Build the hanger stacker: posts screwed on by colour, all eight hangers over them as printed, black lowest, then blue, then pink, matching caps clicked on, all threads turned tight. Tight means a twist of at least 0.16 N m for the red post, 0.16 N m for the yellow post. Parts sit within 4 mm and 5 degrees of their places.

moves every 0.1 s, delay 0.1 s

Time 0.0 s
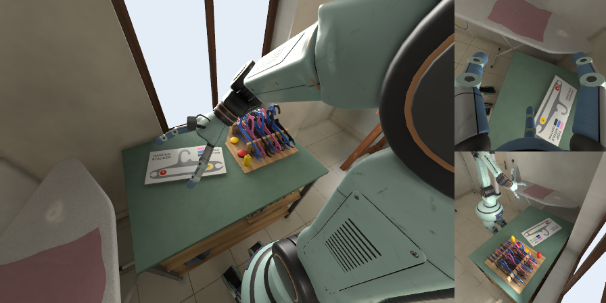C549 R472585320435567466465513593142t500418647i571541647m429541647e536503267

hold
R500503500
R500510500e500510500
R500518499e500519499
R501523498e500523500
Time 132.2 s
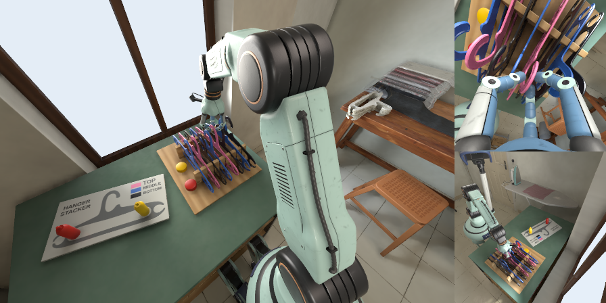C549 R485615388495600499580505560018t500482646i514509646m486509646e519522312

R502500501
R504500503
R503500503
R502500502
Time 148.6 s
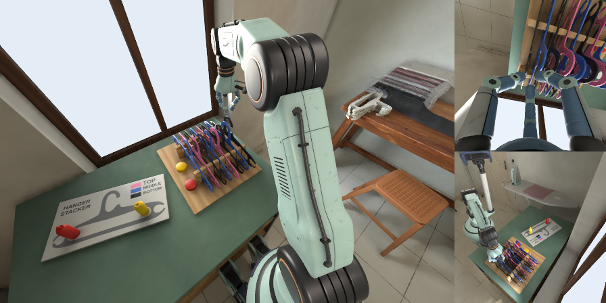C549 R500602403505600501409505458019t500482647i516509646m485509646e522526319

R501513501500489499500
R501508501500496500500
R500504500500499500500
hold
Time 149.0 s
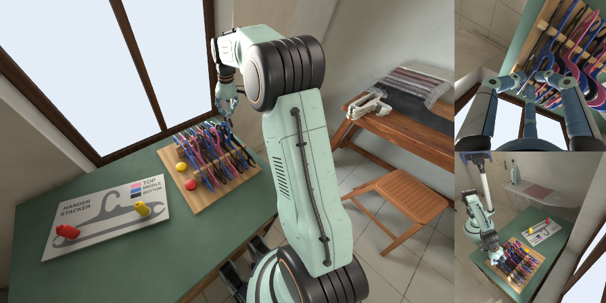C549 R501607403505600502420505440019t500482647i516509646m485509646e521527320

hold
hold
R501504500
R501509500
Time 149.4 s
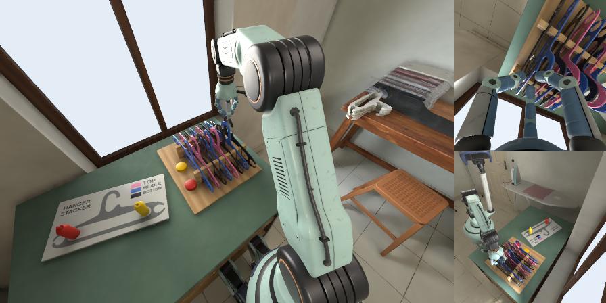C549 R501608403505600502420505440019t500482647i516509646m485509646e521527320

R501514500
R501515500500500501500
R501512499
R501507500
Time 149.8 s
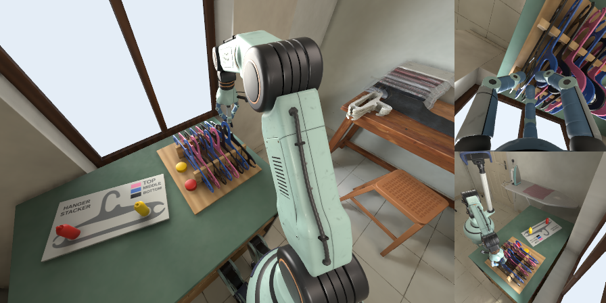C549 R501614403505600502420505440019t500482647i516509646m485509646e521528321

hold
hold
hold
Rt500506499i496498500m504498500
hold
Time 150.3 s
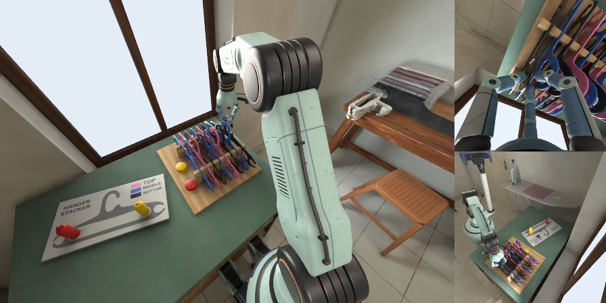C549 R501615403505600502420505440019t500483647i516509646m485509646e521528321

Rt500505500i496498500
Rt500504500i496498500m504498500
Rt500500501i496498500m504498500
Rt500499500i496497500m500499500
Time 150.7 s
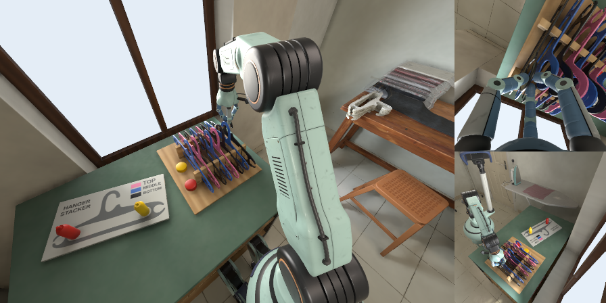C549 R501615403505600502420505440009t500489647i511507647m489507647e521528321

Ri495497500m499500500
Ri495497500
Ri495496499
Rt500506498i494496496m507496497
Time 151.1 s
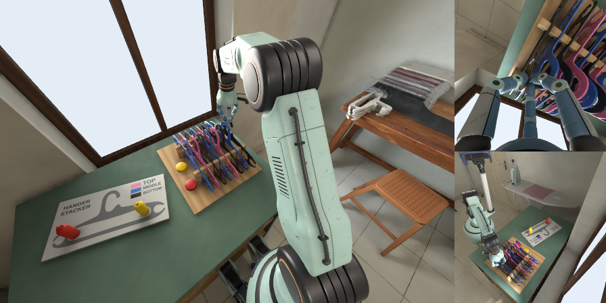C549 R501615403505600502420505440007t500486647i507505648m489507647e521528321

Rt500512495i490493492m513492493
Rt500515492i486491489m516490490
R500498500i487490490
R500496500t500513493i485490489m514491491
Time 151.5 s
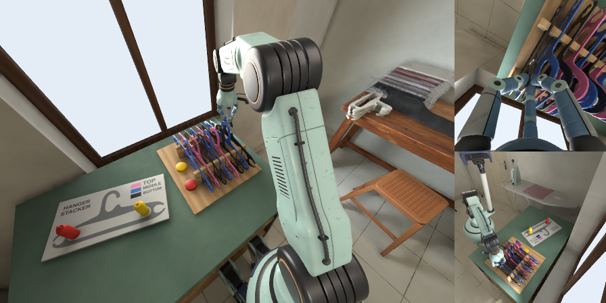C549 R501615403505600502420505440001t500489646i505504646m493505645e521528321

R500489500
R500479500
R500467500
R500457500
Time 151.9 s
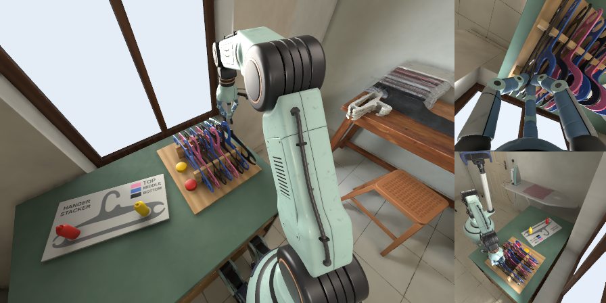C549 R501608403505600502420505440001t500489646i505504646m493505645e522527320

R500449501
R500444500
R500443500499502500500
R500444499499506500500
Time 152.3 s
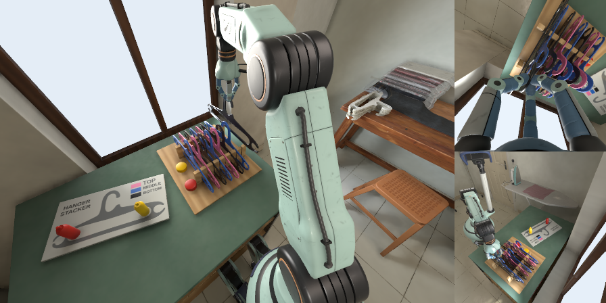C549 R501585403505600502420505440001t500489646i505504646m493505645e523525318

R500451499500514501500
R501462498500524501500
R502475497500534501500
R502486498500542502500
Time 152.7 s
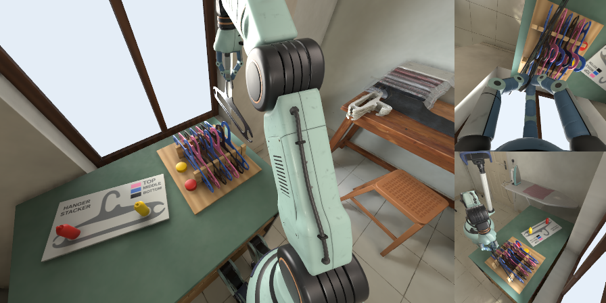C549 R502565403504600501407504465001t500489646i505504646m493505645e523529322

R503493498500547502500
R503497499499549502500
R502498499499550502500
R501499499499550502500
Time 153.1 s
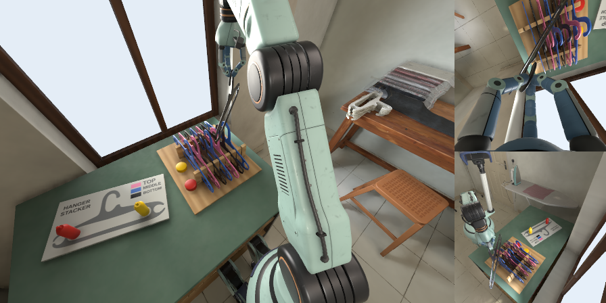C549 R503562402501600499406501534001t500489646i505504646m493505645e523530324

R502500499499550501500
R502500499499549501500
R502500500498550502500
R502500500498549502500
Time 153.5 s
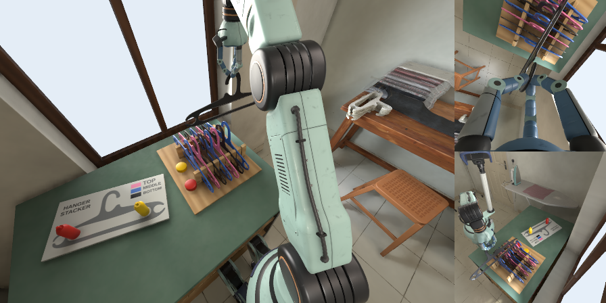C549 R503562402498600498455501589001t500489646i505504646m493505645e524530324

R501501500498549501500
R501502500498550501500
R501505501498548501500
R502509501497547501500
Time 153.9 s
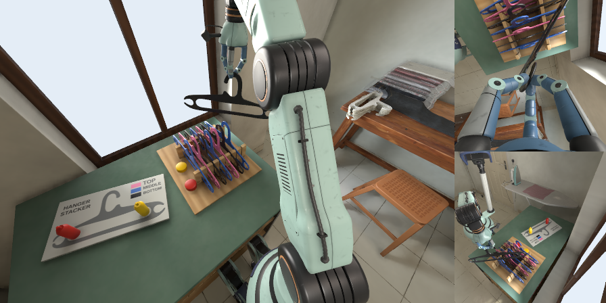C549 R504563402495600497527504596001t500489646i505504646m493505645e526529323

R501517502497542501500
R501527502498534501500
R500536501498523501500
R500544501499512501500
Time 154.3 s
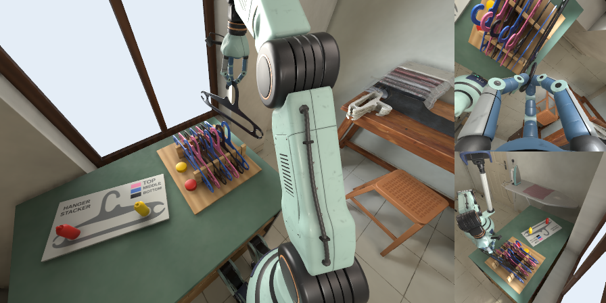C549 R504573402492600497574508566001t500489646i505504646m493505645e527526320

R500545501500505500500
R500538499
R501529499
R501518499
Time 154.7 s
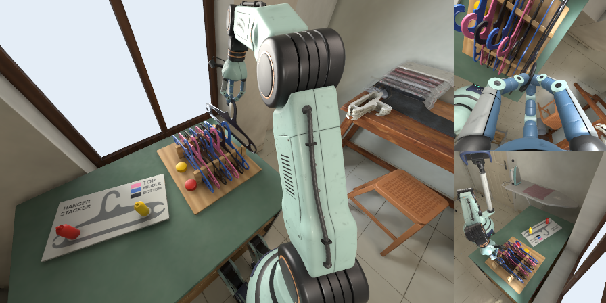C549 R504591402492600497579508560001t500489646i505504646m493505645e527525318

R500509500
hold
R500500500500501500500
hold
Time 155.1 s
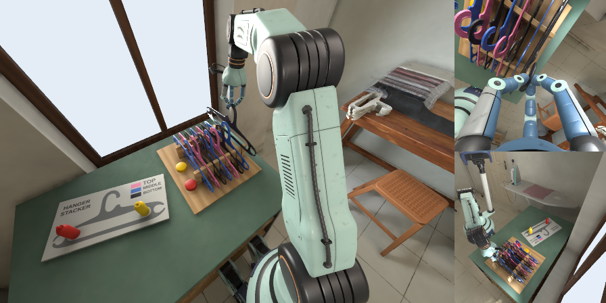C549 R504594402492600497579508560001t500489646i505504646m493505645e526525318

hold
R502502502
R504505503
R503506502
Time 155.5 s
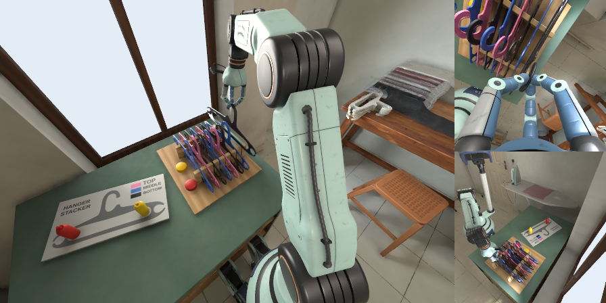C549 R505595403492600497580508560001t500489646i505504646m493505645e526525319

R501506501
R500506500
R500506500
hold
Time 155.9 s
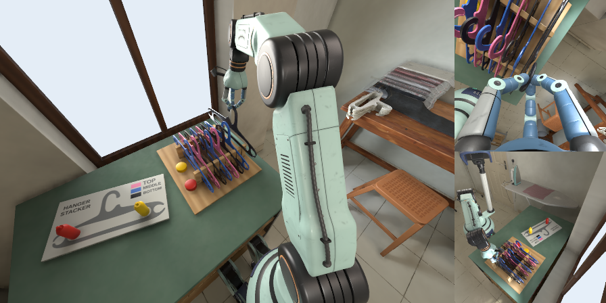C549 R505598403492600497580508560001t500489646i505504646m493505645e527525319

hold
hold
R499506500
R498514500501500499500
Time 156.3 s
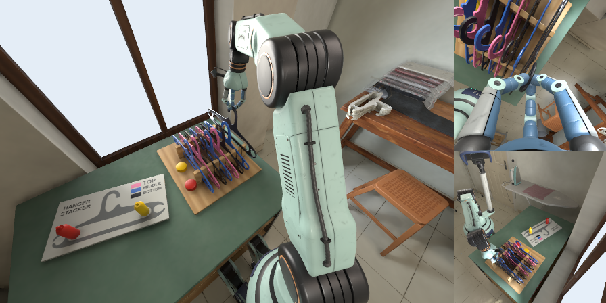C549 R505598403492600497580508560001t500489646i505504646m493505645e527525319

R498522500
R498527499501500499500
R498527499
R499523500
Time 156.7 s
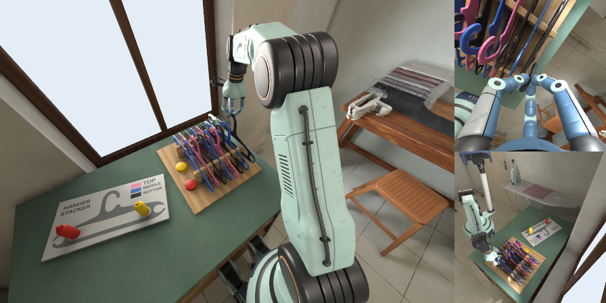C549 R505608403493600498580506560001t500489646i505504646m493505645e526526320

R500517500
R500510500
R500504500
hold
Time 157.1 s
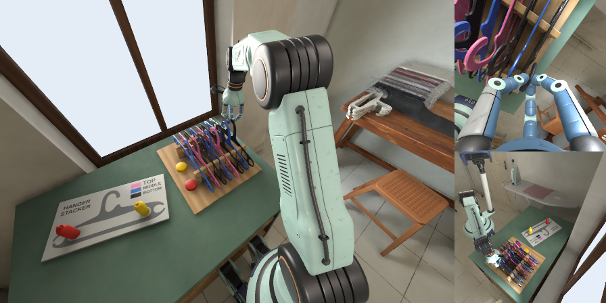C549 R504615403493600498580506560001t500489646i505504646m493505645e525527321

hold
R500500500t500510495i489492492m510494493
Rt500503499i496497498m504498498
Rt500499500i501501500m499500500
Rt500497500i503502500m497501500
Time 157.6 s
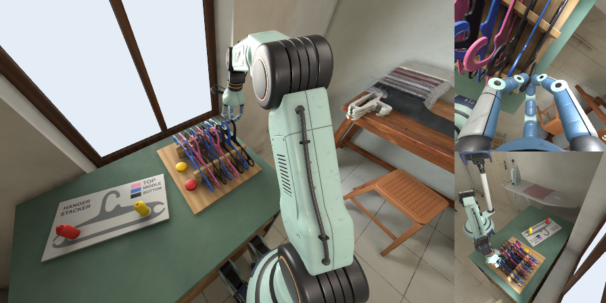C549 R504615403493600498580506560002t500489647i505505646m493505645e525527321

Rt500495500i504502500m496502500
Rt500493499i508504500m494503500
Rt500496500m494503501
Rt500499500i506502500
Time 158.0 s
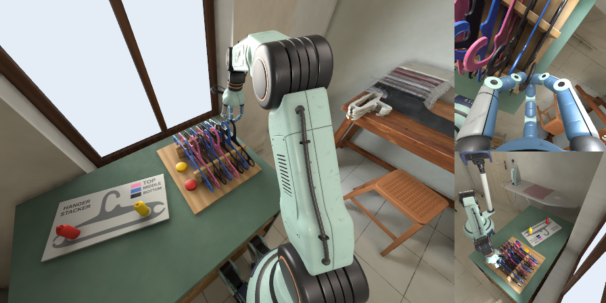C549 R504615403493600498580506560012t500483647i509507646m489507645e525527321

hold
R500499500
R500496500
R501491502502501499500
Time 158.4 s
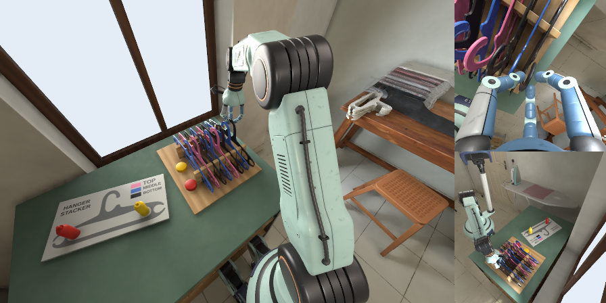C549 R504615403493600498580506560019t500482647i515509646m485509646e525527321

R504485505506501498500
R507482509512501497500
R512483514519501496500
R516488518524501496500
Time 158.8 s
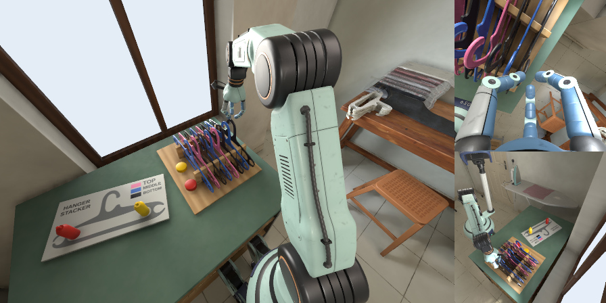C549 R506609405496600508581498559019t500482647i515509646m485509646e526524317

R520494520528500496500
R522500520529499496500
R522504517528498497500
R521508513526496499500
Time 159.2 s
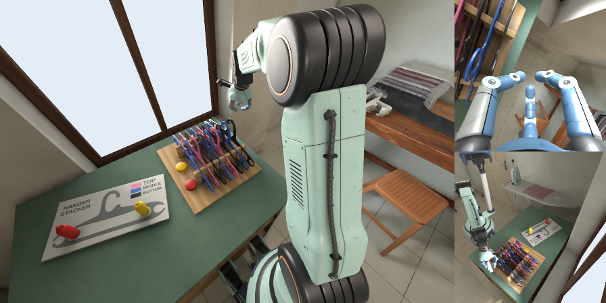C549 R514606415501589545580472553019t500482647i515509646m485509646e528516307

R519511509524494502500
R519513504522494504500
R518514497520493506500
R514515491518491509500
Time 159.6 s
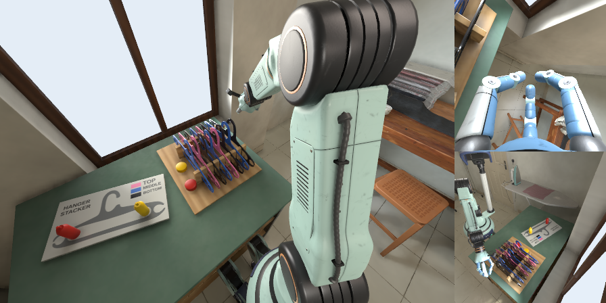C549 R523610420495567574577456545019t500482647i515509646m485509646e530514304

R510516485515490512500
R506516480513490515500
R502516474512488517500
R499515470511488519500
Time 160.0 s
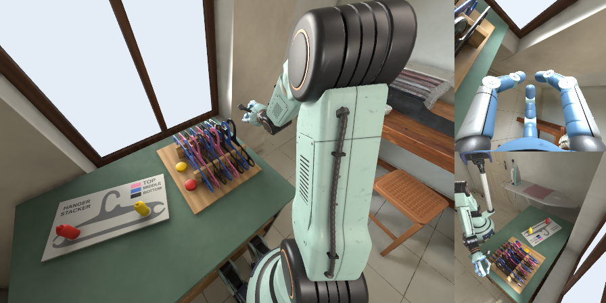C549 R527616413474546585579459546019t500482647i515509646m485509646e535516309

R496514467510487522500
R491512466509486524500
R487511467509486526500
R485509472508487525500
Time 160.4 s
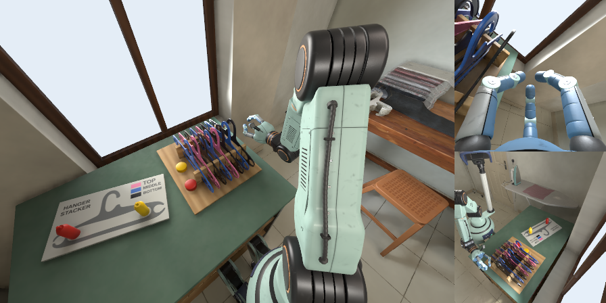C549 R524621399447521582579478557019t500482647i515509646m485509646e543525322

R485507480507489522500
R487505490505493516500
R488504498503496509500
R491503502501498504500
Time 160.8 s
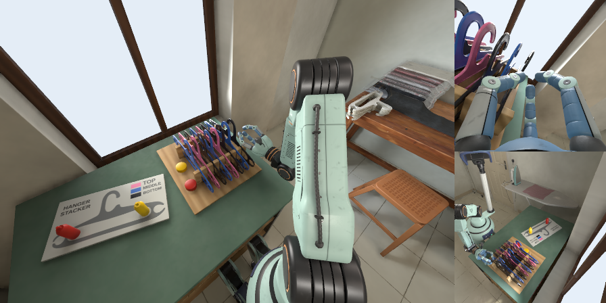C549 R517623389433494574575497567019t500482647i515509646m485509646e547540336

R496501502
hold
R500500500
hold
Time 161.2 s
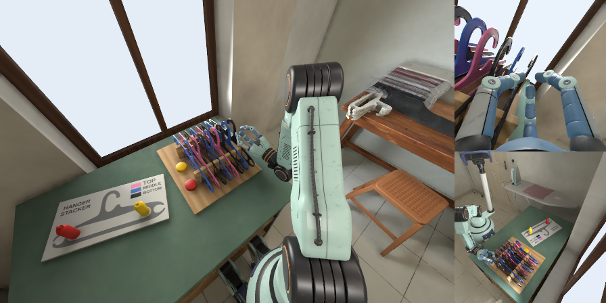C549 R515624389432491573573499568019t500482647i515509646m485509646e545543338

R498500502
R495498505
R492498508
R490498510
R490498510499501500500
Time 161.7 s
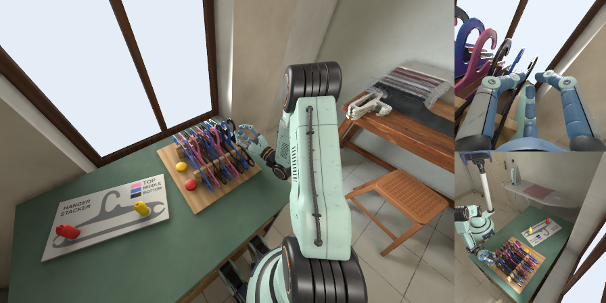C549 R513623391432491573573499568019t500482647i515509646m485509646e544542337

R493498507
R496499504
hold
hold
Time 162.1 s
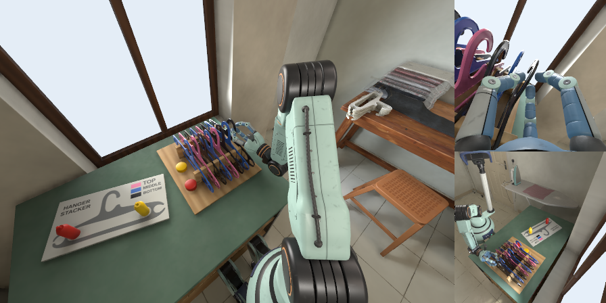C549 R510622395433492574574499567019t500482647i515509646m485509646e541541337

R500500500
hold
Rt500505500i496498500m504498500
hold
Rt500505500i496498500m504497500
Rt500505500i496497500m504497500
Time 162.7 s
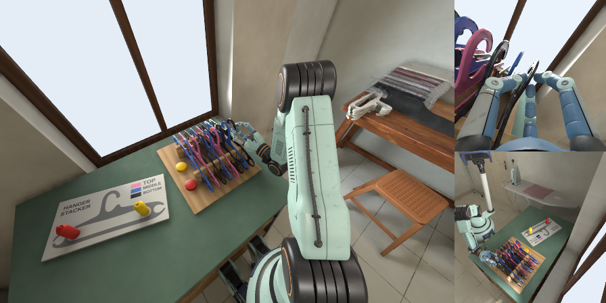C549 R510622395433492574574499567012t500486647i512508646m488507646e541541337

Rt500505500i496497500m504497500
Rt500500499i496497500m502499500
Ri495497500m499500500
Rt500500499i495496499
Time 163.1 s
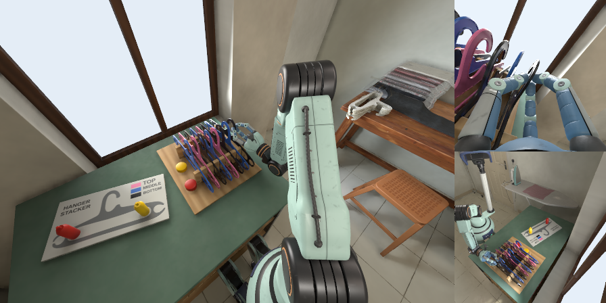C549 R510622395433492574574499567007t500487647i509506647m490506647e541541337

Ri496497499m501499499
Rt500506498i494496496m507496497
Rt500511495i489493492m513492493
Rt500514493i485490489m516490490
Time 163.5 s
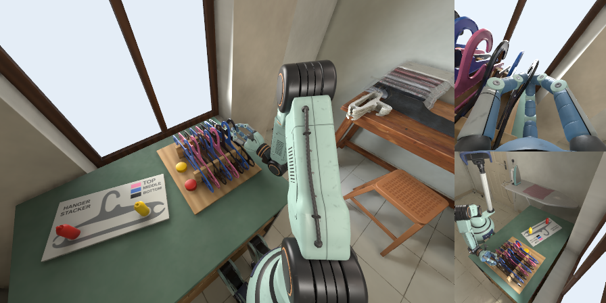C549 R510622395433492574574499567003t500488647i506504647m492505646e541541337

R500499500
R500496500t500513493m515491490
R500490500
R500480500
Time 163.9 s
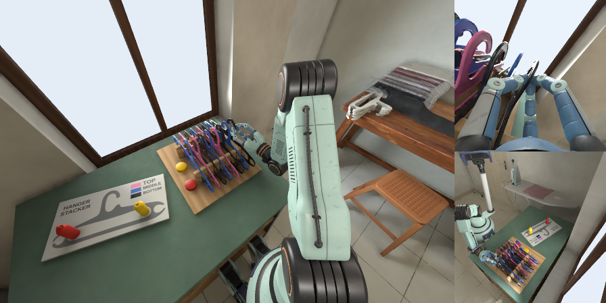C549 R510621395433492574574499567001t500488646i505504646m494504645e541541336

R499469501
R498459503
R496453505
R493449510
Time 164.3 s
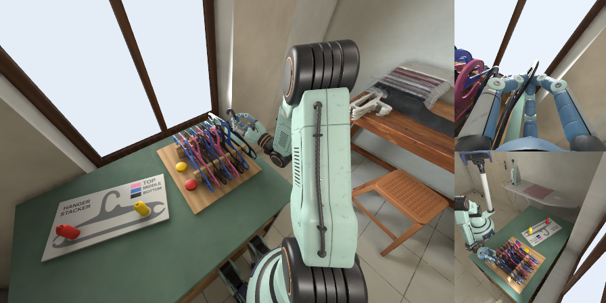C549 R509606396433492574574499567001t500489646i505504646m494504645e540530327

R489446515501500500500
R487447519501502499500
R488451520503506497500
R492459518507511495500
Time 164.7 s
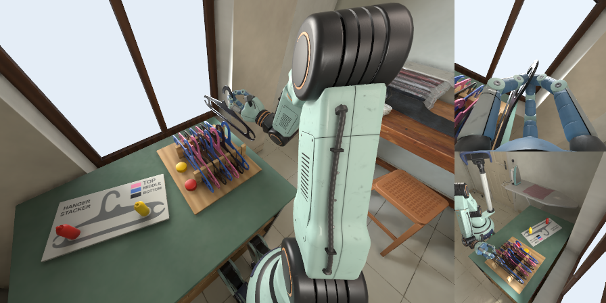C549 R505584403434492575575497566001t500489646i505504646m494504645e536517310

R498470515511516493500
R502482514513522490500
R502490516515526489500
R499494519516527489500
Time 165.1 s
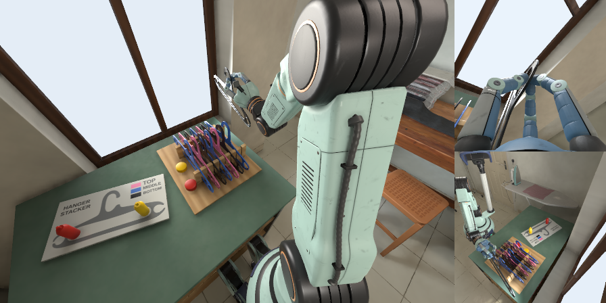C549 R504572411455485588588478542001t500489646i505504646m494504645e532512301

R496496522516528489500
R493496523515530489500
R490495523513531489500
R487495522511533490500
